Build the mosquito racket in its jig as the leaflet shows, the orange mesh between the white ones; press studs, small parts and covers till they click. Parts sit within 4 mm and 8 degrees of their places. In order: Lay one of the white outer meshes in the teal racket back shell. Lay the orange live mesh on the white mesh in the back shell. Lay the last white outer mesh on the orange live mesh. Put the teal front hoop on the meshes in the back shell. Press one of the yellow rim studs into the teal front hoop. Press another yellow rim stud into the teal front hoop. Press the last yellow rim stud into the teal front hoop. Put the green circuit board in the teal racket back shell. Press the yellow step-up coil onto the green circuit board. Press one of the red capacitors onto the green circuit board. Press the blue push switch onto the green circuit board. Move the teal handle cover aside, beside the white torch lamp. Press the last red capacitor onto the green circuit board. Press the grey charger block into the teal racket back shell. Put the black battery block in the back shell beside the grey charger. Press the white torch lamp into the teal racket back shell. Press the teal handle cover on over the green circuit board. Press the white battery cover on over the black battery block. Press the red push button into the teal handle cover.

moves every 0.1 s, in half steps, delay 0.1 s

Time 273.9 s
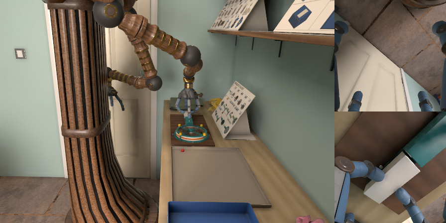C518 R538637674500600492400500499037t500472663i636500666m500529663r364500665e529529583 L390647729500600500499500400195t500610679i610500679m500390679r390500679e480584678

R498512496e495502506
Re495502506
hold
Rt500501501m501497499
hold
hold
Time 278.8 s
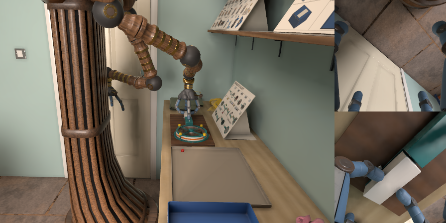C518 R538638675500600492400500500038t500471663i636500666m501529661r364500665e529529583 L390647729500600500499500400195t500610679i610500679m500390679r390500679e480584678

R498486496
R498482498
hold
hold
Rt500501499m500496497
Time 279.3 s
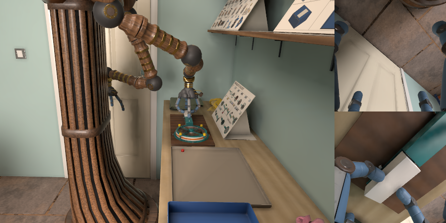C518 R538635674500600492400500500038t500473663i636500666m501530664r364500665e530528582 L390647729500600500499500400195t500610679i610500679m500390679r390500679e480584678

hold
hold
R496496500
R496498502500502500500
R498502500
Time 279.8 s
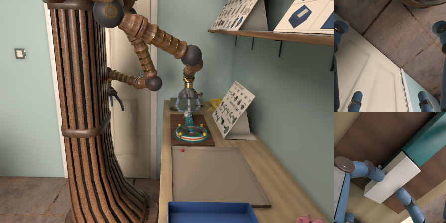C518 R538635674500600492400500500038t500472663i636500666m501529663r364500665e530528582 L390647729500600500499500400195t500610679i610500679m500390679r390500679e480584678

R498508498
R498508498
R498508498
R498510498
R498512498
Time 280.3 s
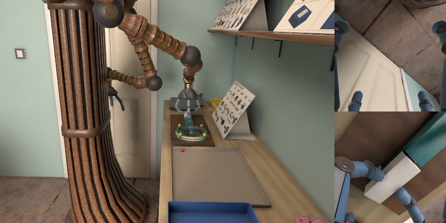C518 R538637674500600492400500501038t500472663i636500666m501529663r364500665e529529583 L390647729500600500499500400195t500610679i610500679m500390679r390500679e480584678

R498510498
Rm499498501
hold
hold
R498502498
R498498498
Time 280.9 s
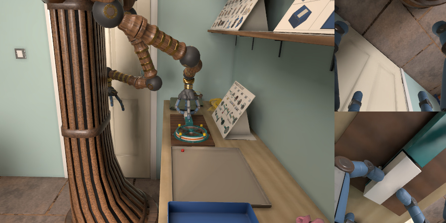C518 R538638674500600492400500501038t500471663i636500666m501529661r364500665e529530583 L390647729500600500499500400195t500610679i610500679m500390679r390500679e480584678

R498498498t500501500m500499500
Rt500499500m500500499
Rt500498500m500501499
Rt500497500m500502500
Rm500503502
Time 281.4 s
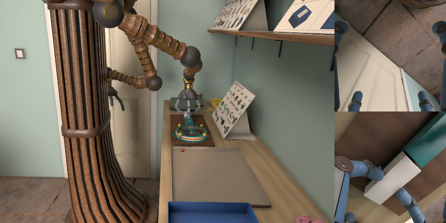C518 R538637674500600492400500501040t500470663i636500666m501530661r364500665e529530583 L390647729500600500499500400195t500610679i610500679m500390679r390500679e480584678

Rt500498500
Rt500498500i504500497m500501500r496500498
Ri507500495m499501500r493500495
Ri508500494m499501500r493500495
Ri506500495r495500496
Ri503500497m499501500r497500497
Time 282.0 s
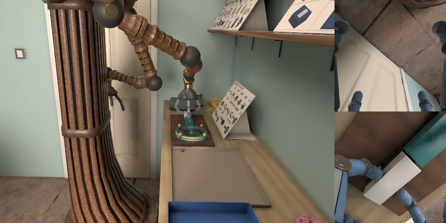C518 R538638674500600492400500501046t500467663i642500661m501532662r358500661e529530583 L390647729500600500499500400195t500610679i610500679m500390679r390500679e480584678

Ri502500498r499500498
Rr499500499
Rr495500496
Rr495500496
R498496496
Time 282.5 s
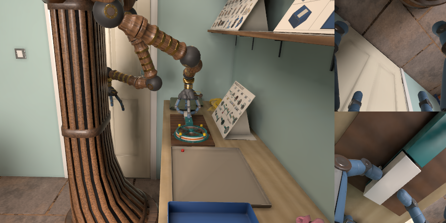C518 R538638674500600492400500501047t500467663i645500658m500533662r357500660e529530583 L390647729500600500499500400195t500610679i610500679m500390679r390500679e480584678

R500494496t500502500m500498500
Rt500504500m500496500
hold
Rm500496500
Rt500505500m500496500
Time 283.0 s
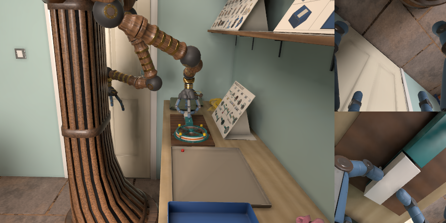C518 R538637674500600492400500501041t500470663i645500658m500530662r355500659e529530583 L390647729500600500499500400195t500610679i610500679m500390679r390500679e480584678

Rt500506500m500496500
Rt500501500m500495500
Rt500502498i499500501m500497498r500500499
Ri494500505m500496497r503500502
Ri492500506r504500503
